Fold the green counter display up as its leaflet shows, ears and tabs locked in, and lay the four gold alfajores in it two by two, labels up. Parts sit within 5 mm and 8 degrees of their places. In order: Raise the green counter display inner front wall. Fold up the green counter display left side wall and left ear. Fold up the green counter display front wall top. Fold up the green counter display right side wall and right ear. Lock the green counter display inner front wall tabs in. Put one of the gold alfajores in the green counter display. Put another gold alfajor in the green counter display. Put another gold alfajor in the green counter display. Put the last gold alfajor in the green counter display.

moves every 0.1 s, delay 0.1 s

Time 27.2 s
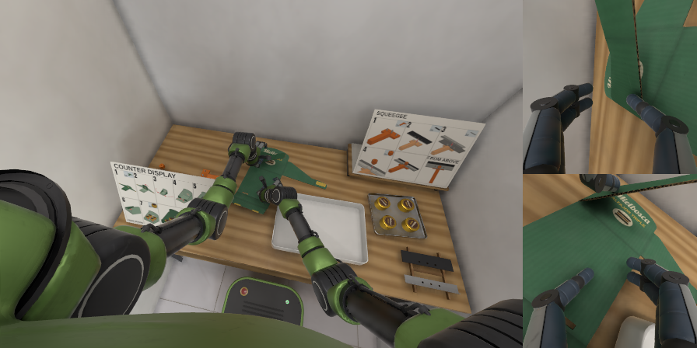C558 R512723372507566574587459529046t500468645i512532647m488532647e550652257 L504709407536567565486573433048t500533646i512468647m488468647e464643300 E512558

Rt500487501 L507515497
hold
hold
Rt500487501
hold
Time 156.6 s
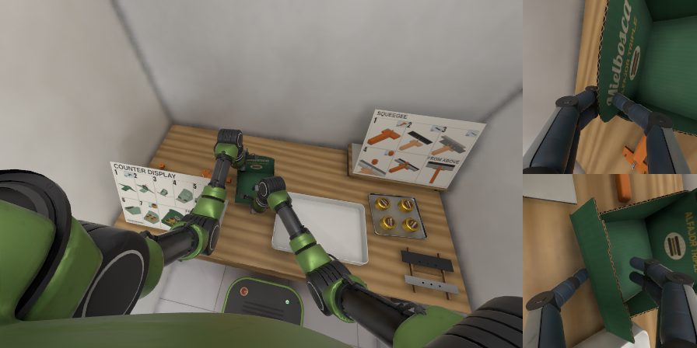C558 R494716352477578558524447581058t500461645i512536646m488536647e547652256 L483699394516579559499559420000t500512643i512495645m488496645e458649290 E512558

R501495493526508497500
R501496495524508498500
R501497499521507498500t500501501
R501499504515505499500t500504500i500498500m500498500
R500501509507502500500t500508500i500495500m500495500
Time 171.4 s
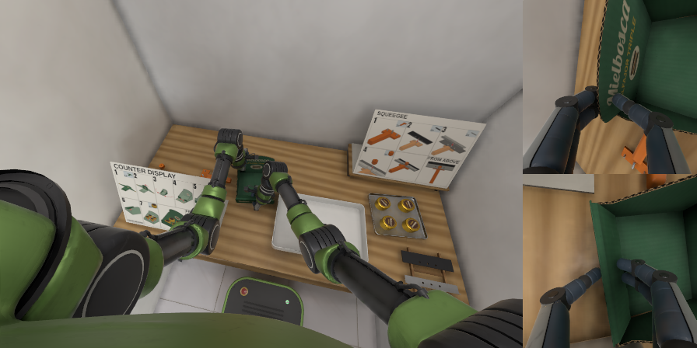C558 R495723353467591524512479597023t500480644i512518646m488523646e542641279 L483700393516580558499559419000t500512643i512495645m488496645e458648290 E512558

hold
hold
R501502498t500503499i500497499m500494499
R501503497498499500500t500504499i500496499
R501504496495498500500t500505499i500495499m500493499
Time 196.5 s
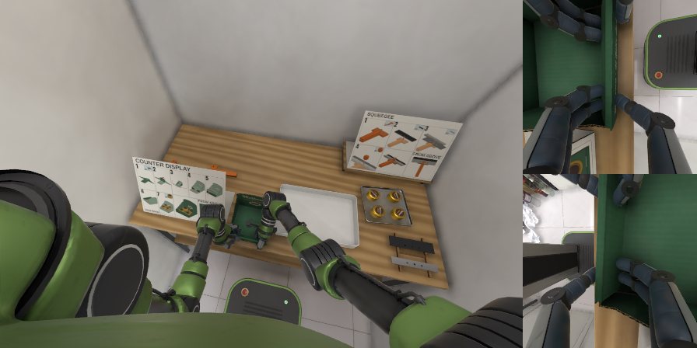C558 R498744311472595485508518598022t500479646i512518647m488519646e543646271 L472743316536591519470531410012t500514643i512485645m488485645e450655240 E512558

Rt500510497i500491497m500491498
Rt500510497i500490497
Rt500511496i500489496m500490497
R500500498t500512495m500490496
Lt500492497i500510496m500508497
Rt500514495i500488496m500488496 Lt500499500i500501500m500501500
Lt500502500i500499500m500499500
Rt500515494i500487495m500487495 Lt500503500i500497500m500497500
Lt500504500i500497500m500497500
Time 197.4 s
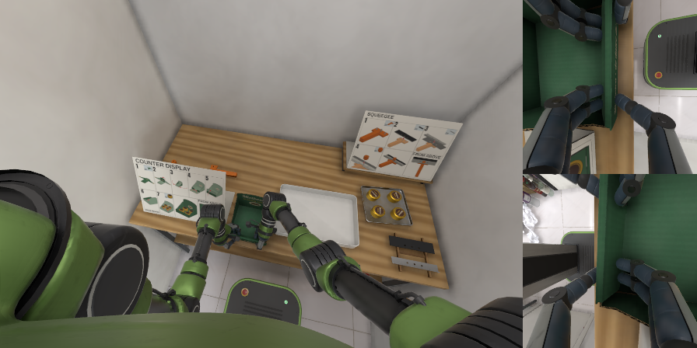C558 R498744311472595485508517598019t500481645i512517646m488518646e543646270 L472743316536591520470531410016t500516644i512483646m488484646e450655241 E512558

Rt500517493i500485495m500486495 Lt500507501i500494500m500494500
Lt500508501m500494500
Rt500518492i500484494m500485494 Lt500506501i500495500
Lm500497501
Rt500520492i500483494m500483494 Lt500502501i500498501m500498501
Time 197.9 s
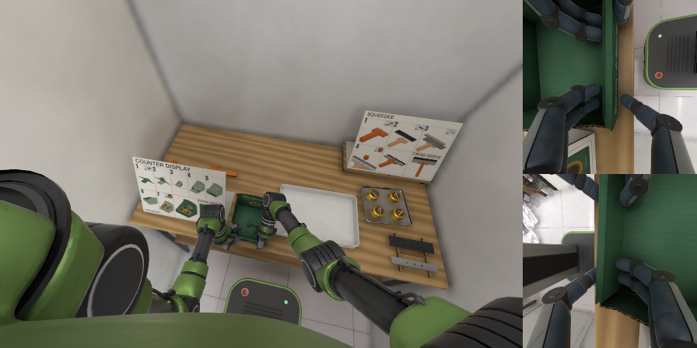C558 R498744311472595485508517598019t500481645i512517646m488518646e543646270 L472743316537591520470531410030t500524645i512477646m488477646e450655240 E512558

hold
Rt500521490i500482493m500482493
L501500500498499502500
Rt500523489i500481492m500481492 L501501501495498505500
L501502501492497508500t500499500i500501500
L500502502491496509500
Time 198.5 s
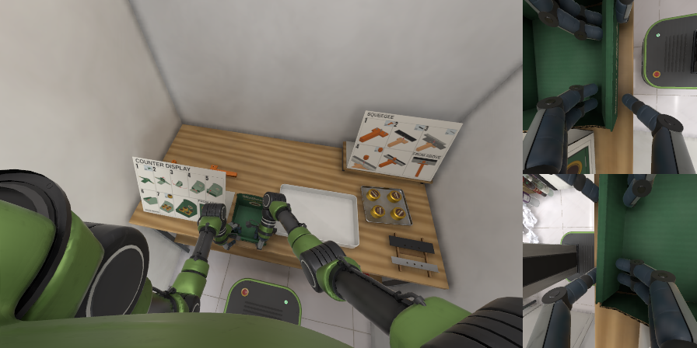C558 R498744311472595486508517598018t500482645i512517646m488517646e543647270 L472744316532593516471526408034t500526646i512475647m488475647e450656243 E512558

L500503501490496510500m500501500
L500503502490496510500
L500502501491497508500
L500501501494498505500
hold
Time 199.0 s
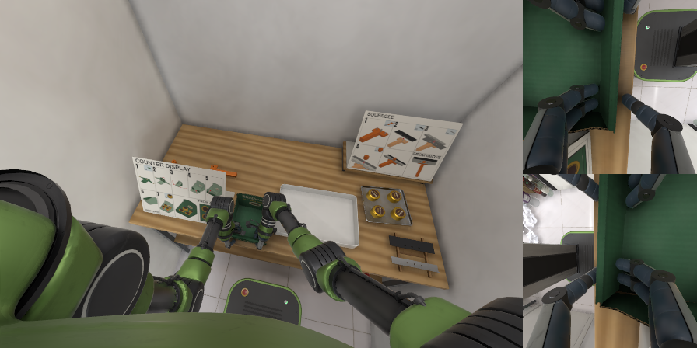C558 R498744311472595486508517598018t500482645i512517646m488517646e543647269 L472745317520598506473511404032t500525645i512476647m488476647e450656251 E512558

hold
Lt500495500i500506500m500505500
hold
Lt500499500i500501500m500501500
L501500499t500494498i500505498m500505498
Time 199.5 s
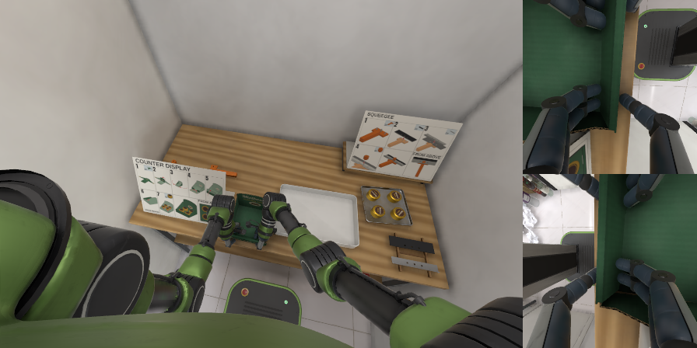C558 R498744311472595486508517598018t500482645i512517646m488517646e543647269 L472745317519598504474509404024t500521645i512480647m488480647e451656253 E512558

L501500498t500488496i500510497m500510497
Lt500480492i500516495m500516495
L500499498t500478489i500518493m500519493
Lt500479490
Lt500479490i500517493
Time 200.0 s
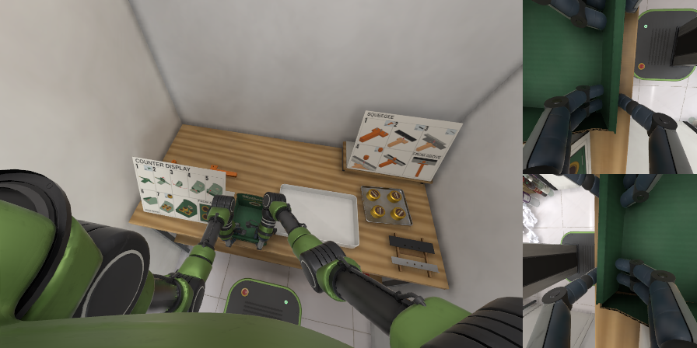C558 R498744311472595485508517598016t500482644i512516646m488516646e543647269 L472745317519598504474510404015t500516643i512484645m488484645e451656252 E512558

hold
hold
Rt500519491 Li500516494
hold
L500499498
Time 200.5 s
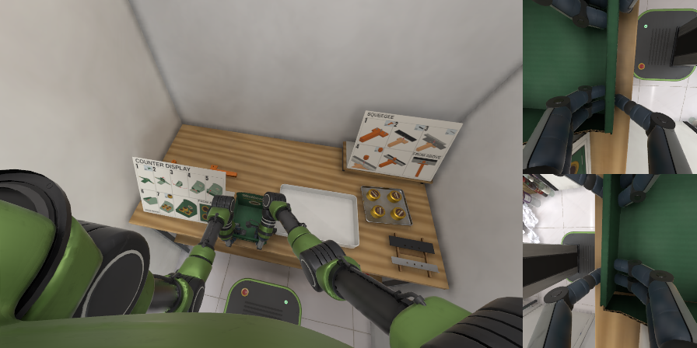C558 R498744311472595485508518598006t500488642i512513645m488511644e543646270 L472745316519598504474510404006t500512642i512488644m488489643e451656252 E512558

Rt500513495i500485494m500489495
Rt500507499i500489496m500493498 Lt500484493i500514494m500511497
hold
Rt500508498 Li500515494
Rt500510497i500488496m500491497 Lt500483492m500512496
hold
Rt500510496i500487495 Li500516492
hold
Rt500511496i500486495m500490496
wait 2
Rt500513494i500485493m500489495
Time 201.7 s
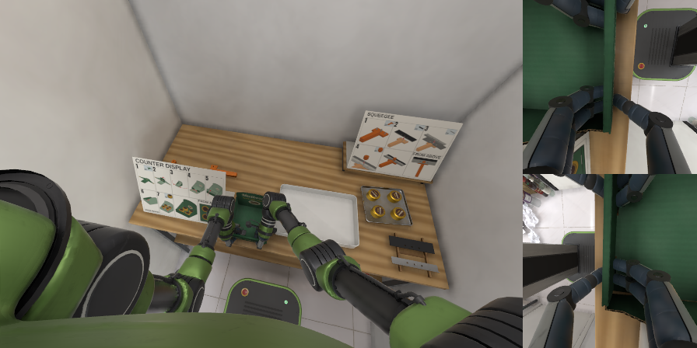C558 R498744311472595485508518598004t500489643i512511646m488510645e543646270 L472745316519598504474509404004t500511643i512489645m488491644e451656252 E512558

Rt500515493i500483492m500487494
R501500498t500517492i500481491m500486493
Rt500518491m500485493
Ri500480490
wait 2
Rt500513495i500486494m500489495 Lt500487495i500512495m500508497
Rt500508498i500490496m500493497 Lt500492497i500508497m500504499
Rt500505499i500492497m500495498 Lt500495499i500506498m500501500
Rt500503500i500494498m500497499 Lt500498500i500504499m500500501
Rt500502500i500495498m500499500 Lt500499500i500503499m500499501
R500499499t500501500i500497499m500501501 Lt500499500i500502499m500498501
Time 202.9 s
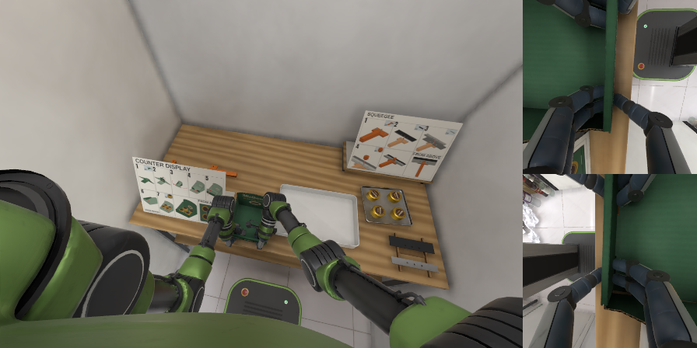C558 R498744311472595485508518598006t500487645i512512646m488510645e543646270 L472745316519598504474509404006t500512644i512488646m488490645e451656252 E512558

Rt500500499i500498499m500502501 Lt500501500
Lt500499500i500503499
Rt500502500i500496499m500499500 Lt500499500i500502499
Rt500502500m500499500 Lt500499500
Li500501500
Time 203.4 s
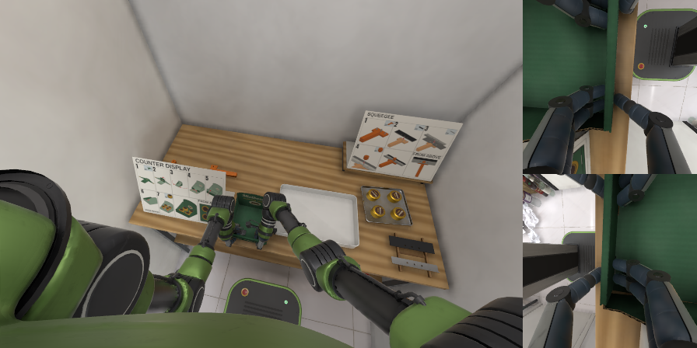C558 R498744311472595485508518598009t500486645i512512646m488511646e543646270 L472745316519598504474509404008t500513645i512488646m488488646e451656252 E512558

Ri500497499
hold
Lt500500501
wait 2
Rt500501500i500499500 Lt500500499i500501500
Rt500501500i500499500 Li500499500
Rt500498500i500501500m500502500 Lt500501499i500498500m500498500
Rt500497500i500503500m500503500 Lt500503500i500497500m500497500
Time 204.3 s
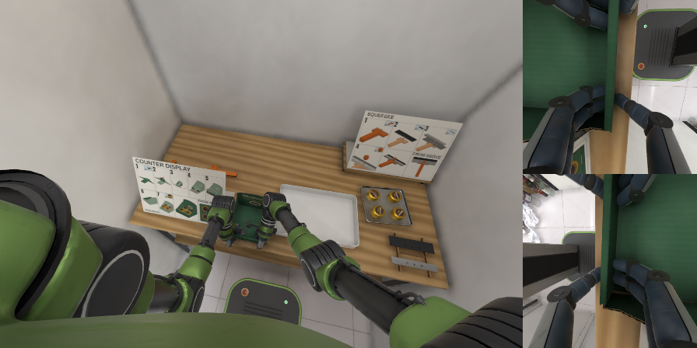C558 R498744311472595485508518598010t500485646i512513647m488511646e543646270 L472745316519598504474509404010t500514645i512486646m488487646e451656252 E512558

Rt500496500i500504500m500505500 Lt500504500i500496500m500495500
Rt500494500i500508500m500508500 Lt500506500i500494500m500494500
Ri500506500 Lt500505500m500495500
Lm500496500
Rm500503501 Lm500498501
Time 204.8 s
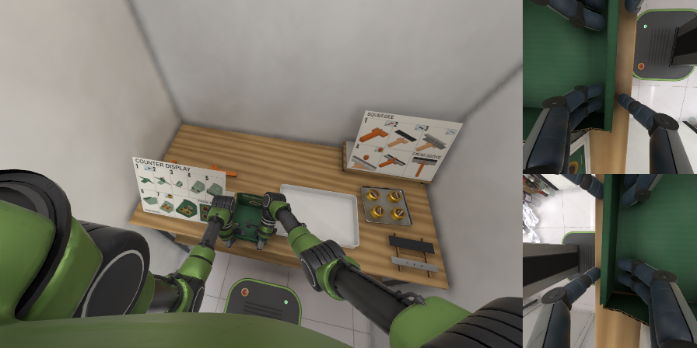C558 R498744311472595485508518598025t500478646i512520647m488519646e543646270 L472745316519598504474509404024t500521645i512480646m488480646e451656252 E512558

Lm500498501
Li500499500
hold
R500497498503502500500 L501496499503498500500
R500491497508507499500 L502490498508496500500
R501484494514511497500 L503484495514493500500
R503477491520513496500 L503478492520493500500
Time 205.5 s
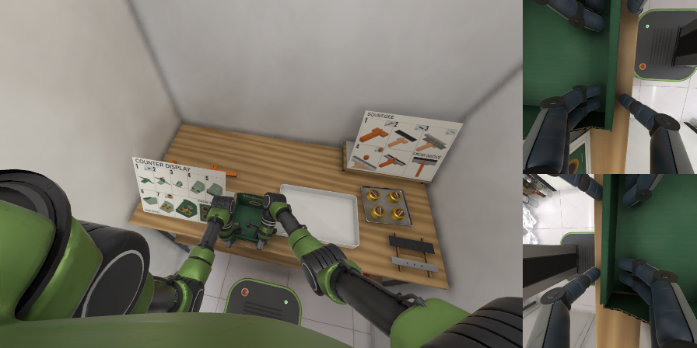C558 R498743311472595488510515598026t500478646i512521647m488521647e544648266 L472744316519598508475512404025t500521645i512479646m488479647e450656249 E512558

R507474488524512495500 L502477489524493501500
R516479486524510495500 L500481485523495502500
R525486485520507494500 L499488483519497502500
R532494485515505494500 L499497486512499502500
R533501487510503494500 L499503491
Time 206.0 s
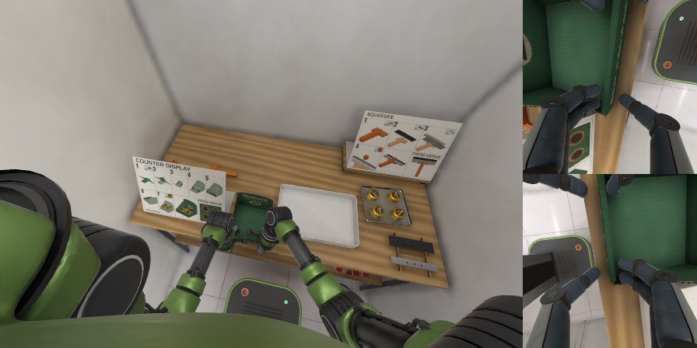C558 R503735308480596521525485595026t500478646i512521647m488521647e555656239 L472737313516592537483539410025t500522645i512479646m488479647e444653230 E512558

R528511489507502496500 L500506496
R519519492504501497500 L500506498
R510523494 L500505499
R503522496501500499500
R499515499 L500504499
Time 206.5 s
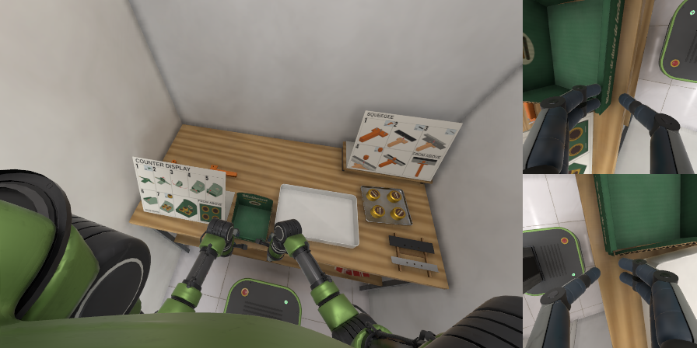C558 R513739304486594531527474593026t500478646i512521647m488521647e560656229 L472738311514590542482544412026t500522645i512479646m488479646e441652226 E512558

R496507500
R496502501
R495500501 Lm500502500
R495500501
R495500500
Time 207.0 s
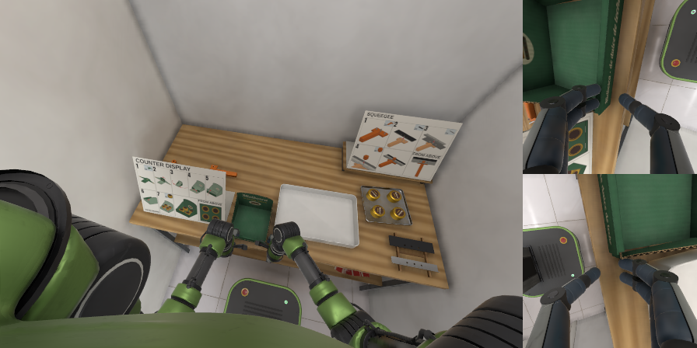C558 R512743304487594531527473593026t500478646i512521647m488521647e559656230 L472738311514589542482544412026t500522645i512479646m488478646e441651226 E512558

Lm500503501
hold
R499499501
R499499501 L500503499499500500500m500503501
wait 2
R498499501 Lm500504500
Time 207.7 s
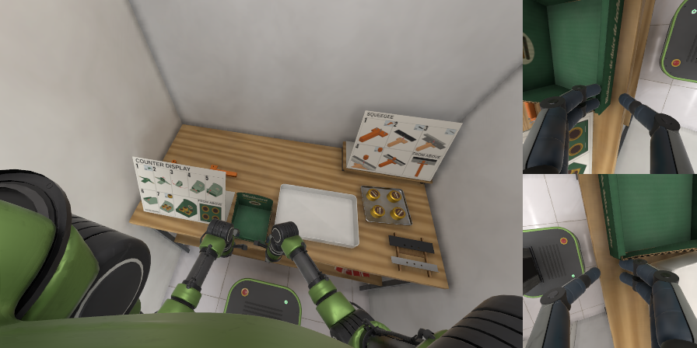C558 R511743304487594531527473592026t500478646i512521647m488521647e559656231 L472738311514589543482545412026t500522645i512479646m488478647e441651226 E512558

R497499501
Ri500499499 L500504500
R497500501 L500505500
R497500501 L500506499
L500507499
hold
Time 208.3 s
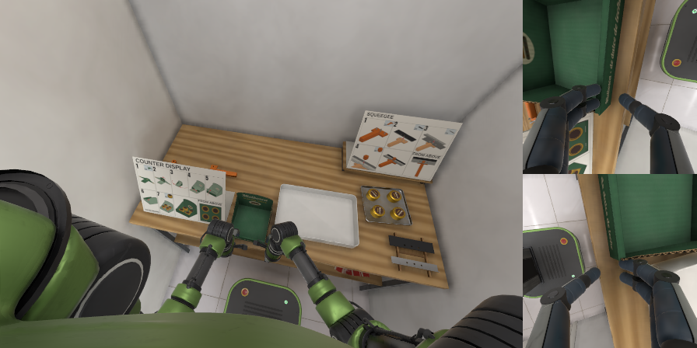C558 R510743304487594531527473592026t500478646i512521646m488521647e559656231 L472738311514589543482545412026t500522645i512479646m488478646e441651226 E512558

Lm500505500
Ri500499500 Lm500505501
hold
hold
R503495500t500498500i500501500m500502500 L500495499t500507501i500493501m500498501
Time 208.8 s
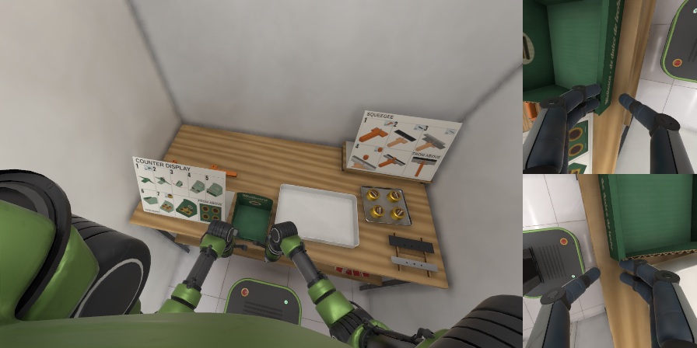C558 R510743304487594531527473592026t500478646i512521646m488521647e559656231 L472738311514589543482545413026t500522645i512479646m488478647e441651226 E512558

R507488499t500496500i500503500m500504500 L501485500498499499500t500516500i500483500m500488501
R509476500t500488500i500513500m500512500 L506474507497495496500t500520500i500479500m500479500
R510466501500502501500t500481500i500520500m500519500 L511465514496490493500i500485500m500482499
R519459507501508503500 L520459525495483488500i500493500m500490499
R529456515502515505500i500510500 L527454534494477484500
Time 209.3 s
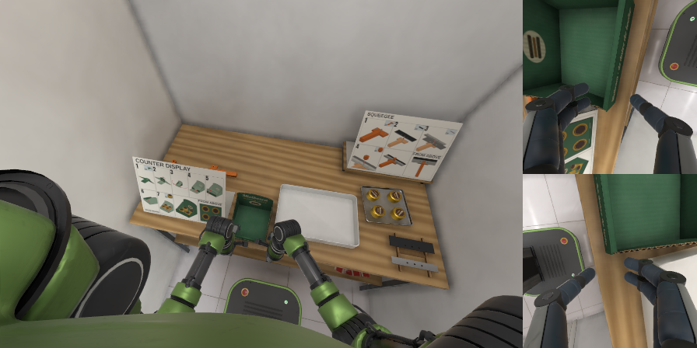C558 R512737304486594531527473592047t500467646i512531647m488531647e561656228 L474732312515590541488543411062t500540645i512460647m488462648e442652226 E512558

R542455523503521508500 L532451540492473481500
R550455529503525510500 L534449543492471479500
R555455531504528511500 L534450543492471479500
R556455532504529511500 L532452541492472480500
R554455531504528510500 L527459534493477483500
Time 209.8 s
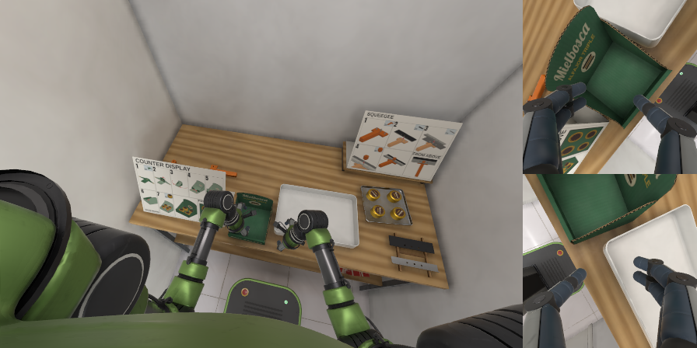C558 R528718314485591538555475580066t500458646i512541647m488541647e560656221 L486712329523589540532531411067t500542645i512459647m488459647e447655238 E512558

R551457529503526509500 L521469525495482487500
R543464525503522508500 L513481514497489491500
R534472519503518506500 L506490507
R521483511
hold
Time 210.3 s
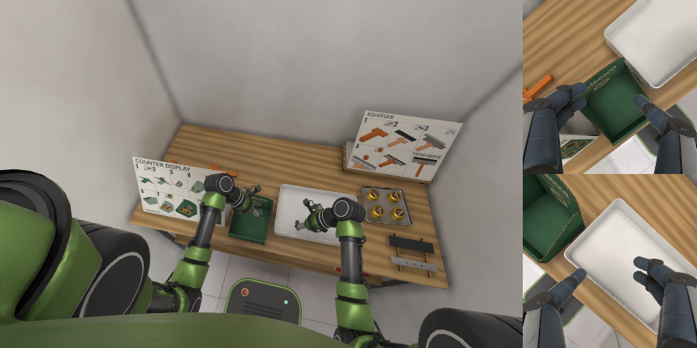C558 R548702325488588547582482554066t500458646i512541647m488541647e558656223 L494700339529587539557517420067t500542645i512459647m488459647e449656247 E512558

hold
R500499499500501500500
R500499499
hold
hold
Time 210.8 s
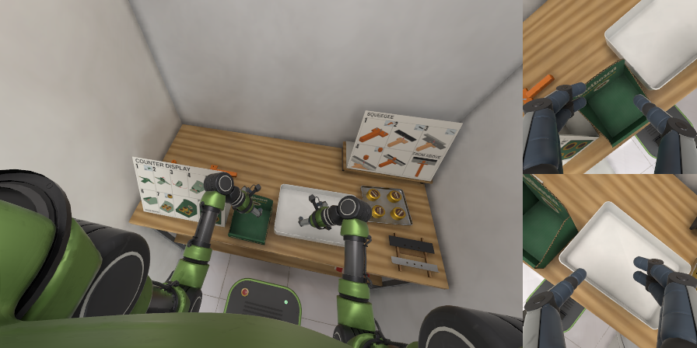C558 R551700327489587548585483550066t500458646i512541647m488541647e558656224 L494700339529587540558517420067t500542645i512459647m488459647e449656247 E512558

hold
hold
R499499500
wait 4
B501495498
B504486494
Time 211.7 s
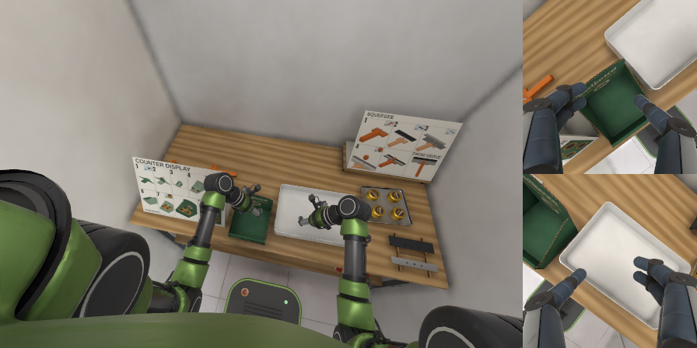C558 R551700327490587548585483550066t500458646i512541647m488541647e558656224 L494700339529587540558517420067t500542645i512459647m488459647e449656247 E512558

B507475489
R505501499 B510466485
B512457481
B514449478
B516444476
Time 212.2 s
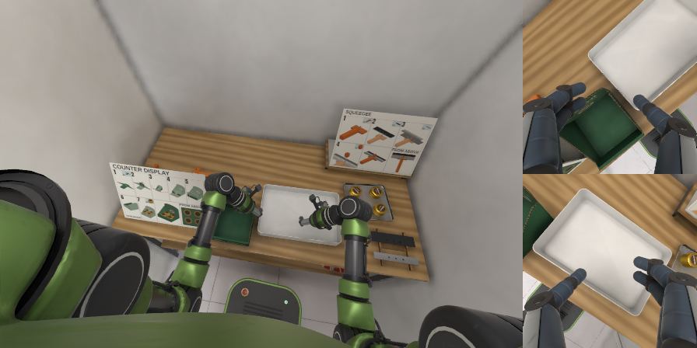C558 R552700327490587548585483550066t500457646i512541647m488541647e556656225 L495700339529587540558517420067t500542645i512459647m488459647e447656246 E512558

B517440474
B517437473
B517436472
B517437472
B517439473
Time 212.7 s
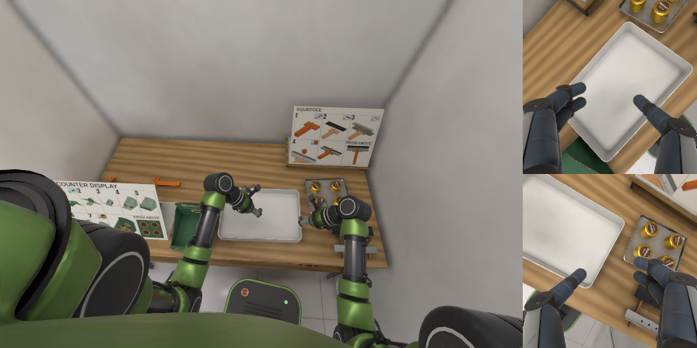C558 R551700327489587548585483550066t500457646i512541647m488541647e557656224 L494700339529587540558517420067t500542645i512459647m488459647e449656247 E512558

B516443475
B514448478
B512455481
B510464484
B508473488
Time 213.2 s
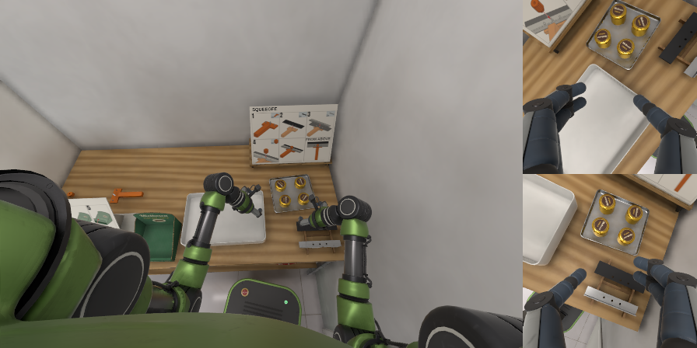C558 R550700327489587548585483550066t500457646i512541647m488541647e554656224 L493700339529587540558517420067t500542645i512459647m488459647e445656246 E512558

B505483492
B502493497
hold
hold
hold
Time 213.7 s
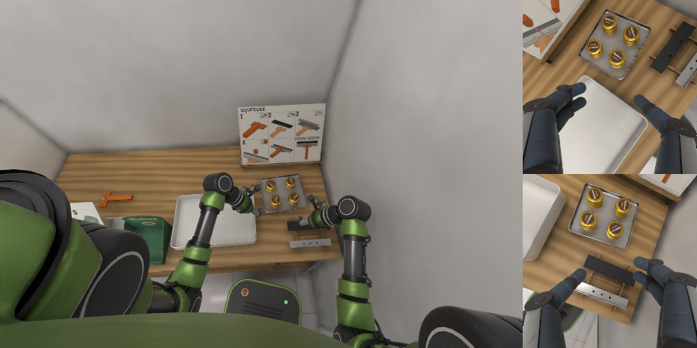C558 R550700327489587548585483550066t500457646i512541647m488541647e557656224 L494700339529587540558517420067t500542645i512459647m488459647e449656247 E512558

hold
hold
R500502509499506501500
R496505520498513502500
R492508535497522503500
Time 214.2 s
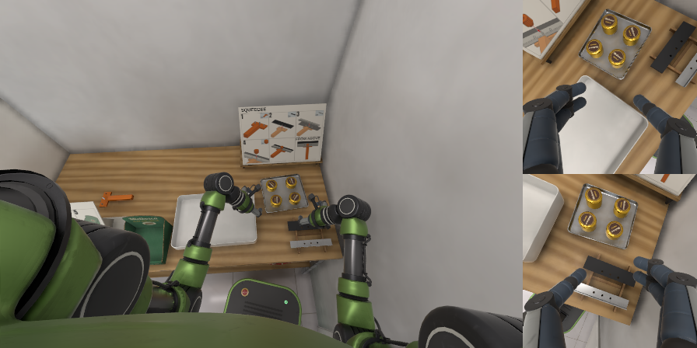C558 R550700329491587548586483547066t500457646i512541647m488541647e557656225 L494700339529587540558517420067t500542645i512459647m488459647e449656247 E512558

R489512547496529504500
R488514557495535504500
R488516562495538505500
R489522561495538505500
R489530555496534505500
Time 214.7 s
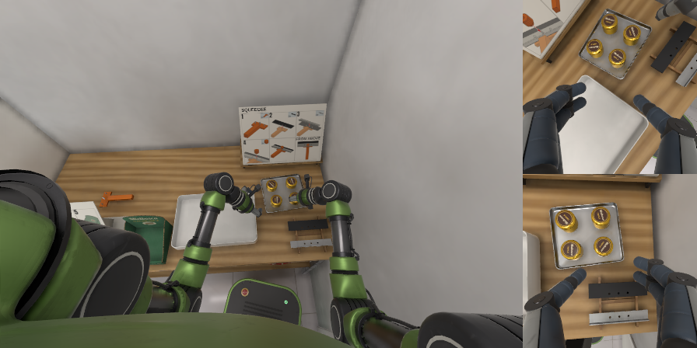C558 R547706350506591542599490506066t500457646i512541647m488541647e559656239 L494700339529587540558517420067t500542645i512459647m488459647e449656247 E512558

R492540540497525503500
R494547523499516502500
R498544509
R499535502
R500521499
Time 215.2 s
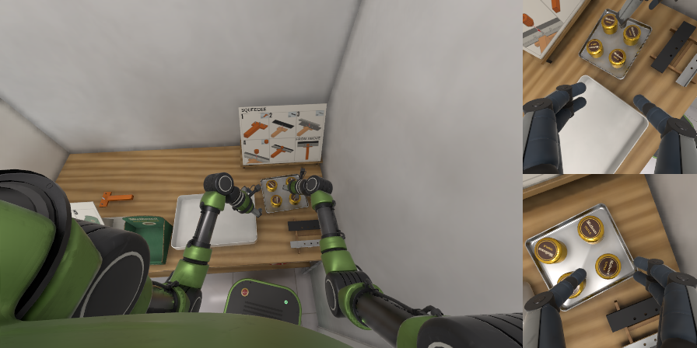C558 R545724363514593535597494477066t500457646i512541647m488541647e558653255 L494700339529587540558517420067t500542645i512459647m488459647e449656246 E512558

R500511499500500500500
hold
R500501499
hold
hold
R501510499
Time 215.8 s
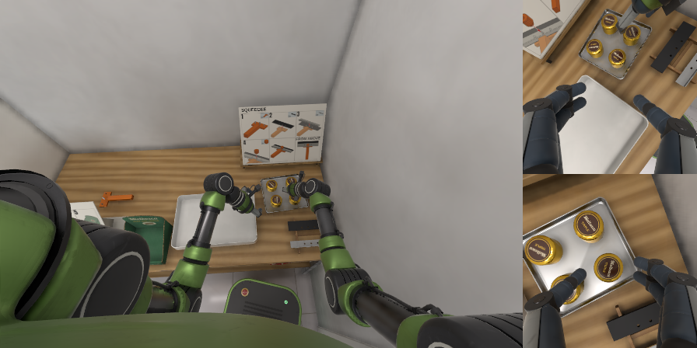C558 R544727363514593535597494477066t500457646i512541647m488541647e558653256 L494700339529587540558517420067t500542645i512459647m488459647e449656247 E512558

R501520499
R501528499
R500529499t500504500i500496500m500496500
R500527498t500505500i500495500m500495500
R500523498i500495500
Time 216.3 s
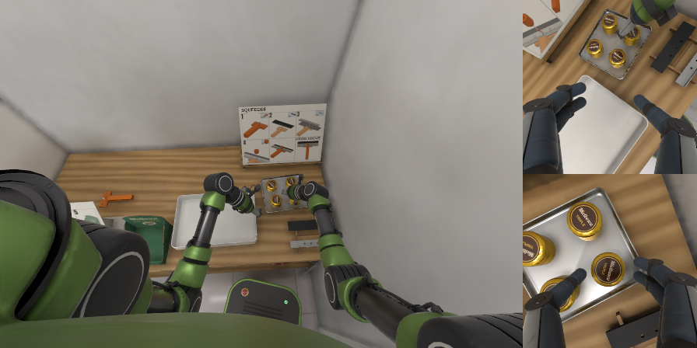C558 R545735363514593535597494477066t500458646i512541647m488541647e557652259 L494700339529587540558517420067t500542645i512459647m488459647e449656247 E512558

R500515499t500505500i500495500m500495500
Rt500500499i500495500m500495500
Rt500499500i500495500m500495500
Rt500503500i500498500m500498500
Rt500508499i500498499m500497499
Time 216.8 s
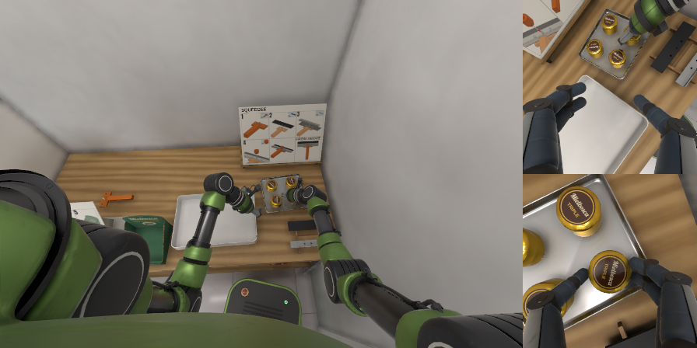C558 R545741363514593535597494477056t500461645i512535647m488534647e557651261 L494700339529587540558517420067t500542645i512459647m488459647e449656247 E512558

Rt500512498i500496499m500496499
Ri500494499m500495499
R500497499i500492499m500493499
R500488499m500492499
R500475499
R500461499
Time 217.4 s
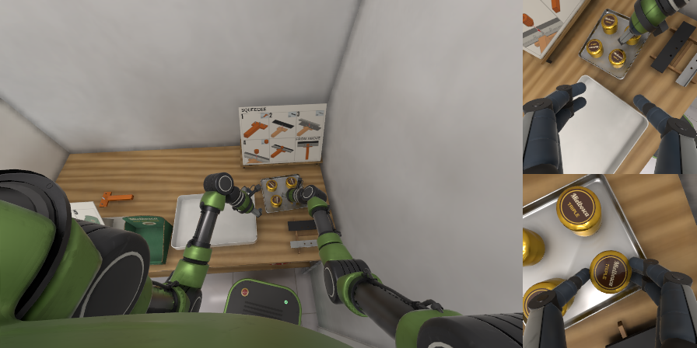C558 R545740363514593535597494477052t500465645i512534646m488534647e557651261 L494700339529587540558517420067t500542645i512459647m488459647e449656247 E512558

R500450498 L502500500500499500500
R501441497500499500500 L510503506499496500500
R502436492501496499500 L521506515497491500500
R506439478502488498500 L535511526494486500500
R510447462503478497500 L547516535493481500500
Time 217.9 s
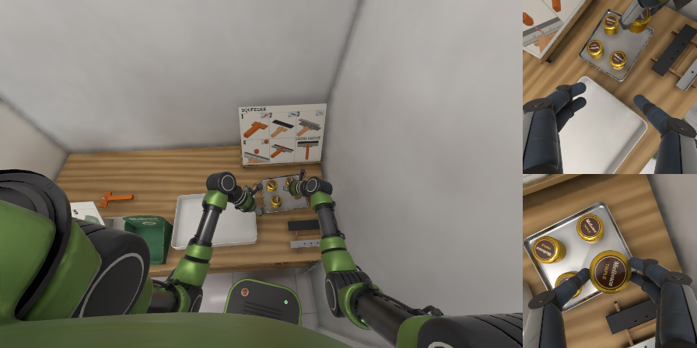C558 R545718362513592536598494480052t500465645i512534646m488534647e558654251 L498701342527588540562515423067t500542645i512459647m488459647e450656252 E512558

R514461446505468496500 L554522540492478499500
R516471437506462495500 L555529540492478499500
R516479433506460495500 L545540532493482499500
R514483436506462496500 L531550521496487500500
R511487446504468496500 L516550510498493500500
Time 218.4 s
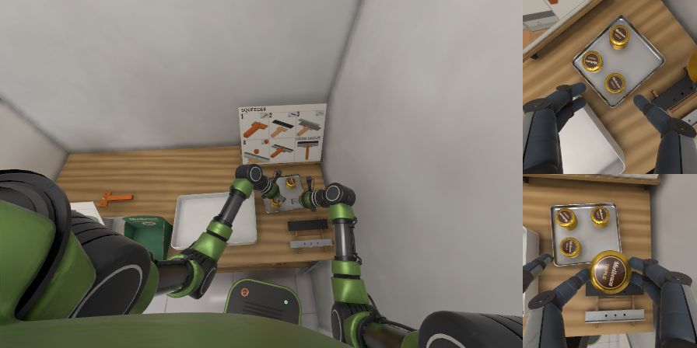C558 R550703340500589546596487525052t500465645i512534646m488534647e558656230 L518713357516592535581508442067t500542645i512459647m488459647e458654271 E512558

R507491459503475497500 L506542504
R504494475502484498500 L500526501500499499500
hold
R500499495 L499504499
hold
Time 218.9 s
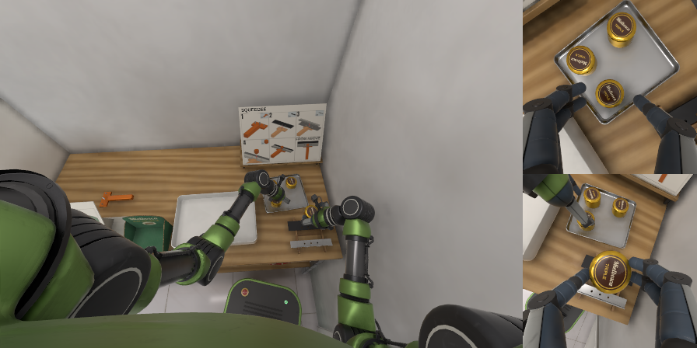C558 R553700327489587549585483550052t500465645i512534646m488534647e557656224 L521727360515593535584507446067t500542645i512459647m488459647e461654274 E512558

L500500499
hold
L499505499
L498516499
L497525498
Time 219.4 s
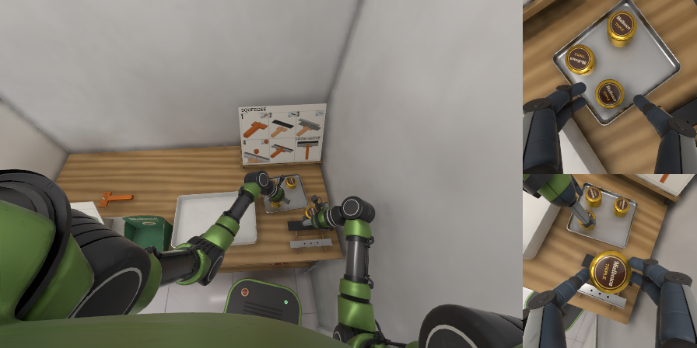C558 R553700327489587548585483550052t500465645i512534646m488534647e557656224 L521728359515593535584507446067t500542645i512459647m488459647e460654274 E512558

L497530498
L498529498t500495501i500505500m500505500
L499527499501500500500
L499520499t500495500i500505500m500505500
Lt500495500i500505500m500505500
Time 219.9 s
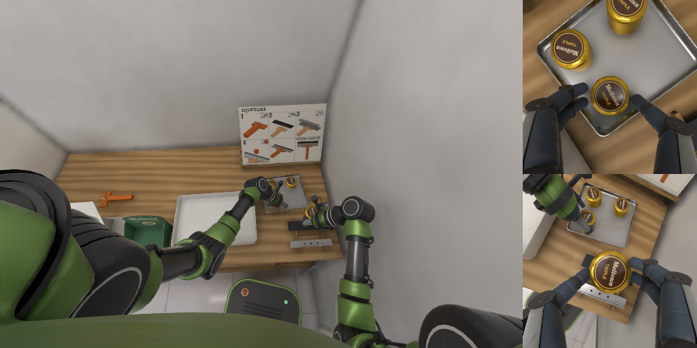C558 R553700327489587548585483550052t500465645i512534646m488534647e557656224 L520740359515592535584507446059t500538646i512462647m488462647e462653277 E512558

Lt500495500i500505500m500505500
Lt500500499i500501500m500505500
Lt500499500m500501500
Lt500495499i500503499m500502499
L500500499t500491499i500506499m500504499
Lt500489498i500508499m500506499
L500493499m500507499
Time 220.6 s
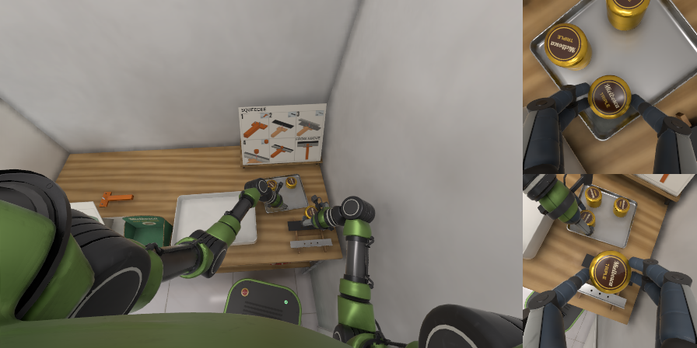C558 R553700327489587548585483550052t500465645i512534646m488534647e557656224 L520742359515592535584507446053t500535645i512464647m488466647e462652278 E512558

L500480499i500508499
L500463499
L500449499i500508499m500507499
L497438497
L493431494501502500500
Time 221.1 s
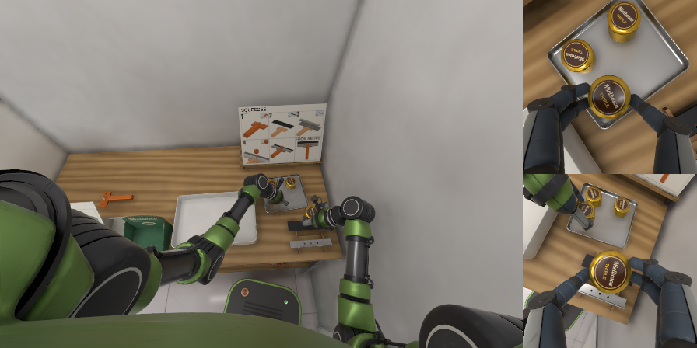C558 R553700327489587548585483550052t500465645i512534646m488534647e557656224 L520727359515592535584507446052t500534645i512465647m488467647e460654273 E512558

L482433485503508500500
L467443472506515500500
L455456461507520501500
L448467454509523501500
L450476456508522501500
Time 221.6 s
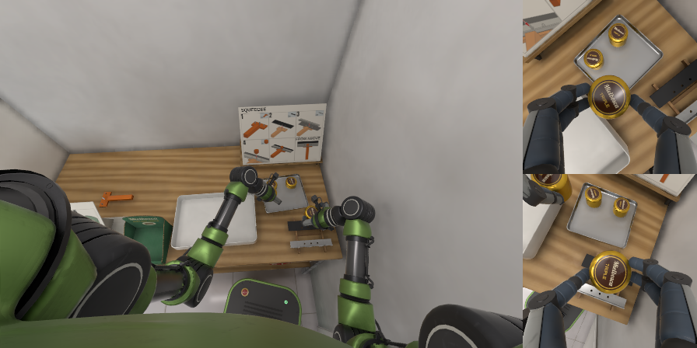C558 R553700327489587548585483550052t500465645i512534646m488534647e557656224 L509706350521590538574511433052t500534645i512465647m488467647e454656262 E512558

L459483463507519501500
L472489475505513501500
L485494486
L494498494
L498499498500501500500
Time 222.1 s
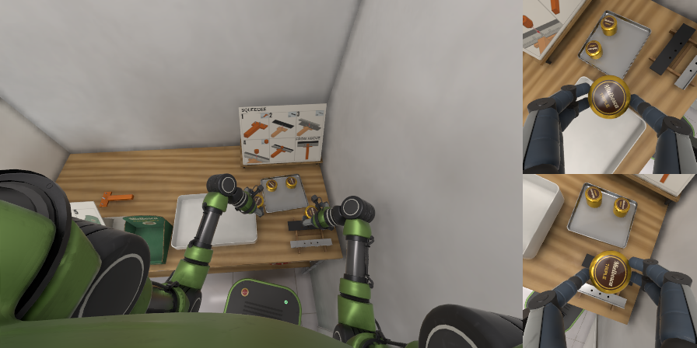C558 R553700327489587548585483550052t500465645i512534646m488534647e557656225 L496700339529587541558518421052t500534645i512465647m488467647e449656247 E512558

hold
hold
B500501500
B498504501
B496510503
